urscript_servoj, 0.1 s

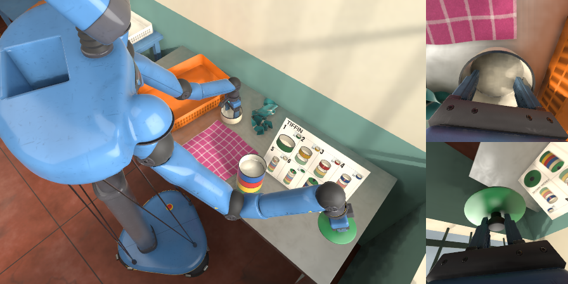R joints 36 34 99 6 -108 -9, 566 -546 377, 40 -18 -90, 41 91 0, 32. L joints 8 31 44 0 -75 0, 590 291 34, 0 0 -100, -14 99 0, 74. Torso joints 822. Base. Camera 57 -686 1298, 23 53 -81, 92 -40 -1
servoj([0.6337, 0.5995, 1.7274, 0.0975, -1.8824, -0.1581]) # right
rq_move(167) # right
servoj([0.1449, 0.5399, 0.7735, -0.0035, -1.3161, 0.0015]) # left
rq_move(55) # left
set_torso([0.822])
set_base([0.000, 0.000, 0.0000])

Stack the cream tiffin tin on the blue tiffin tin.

servoj([0.6325, 0.5991, 1.7301, 0.0968, -1.8843, -0.1573]) # right
rq_move(255) # right
servoj([0.1474, 0.5499, 0.7361, -0.0008, -1.2847, -0.0014]) # left
rq_move(1) # left
set_base([0.000, 0.000, -0.0003])
